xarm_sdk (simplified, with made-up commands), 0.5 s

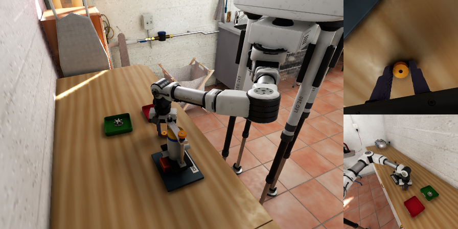R 644 -216 941, 0 0 -100, 63 -77 0, 31. Base. Camera 1114 306 1561, -57 -57 -60, -70 72 -2
arm.set_servo_cartesian([643.9, -215.8, 940.6, -179.8, 0.0, 39.4])
arm.set_gripper_position(240)
base.move(0.0, 0.0, 0.0)

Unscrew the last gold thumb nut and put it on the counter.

arm.set_servo_cartesian([644.3, -216.2, 955.2, -179.7, 0.0, 38.5])
arm.set_gripper_position(323)
base.move(0.0, 0.1, 0.0)
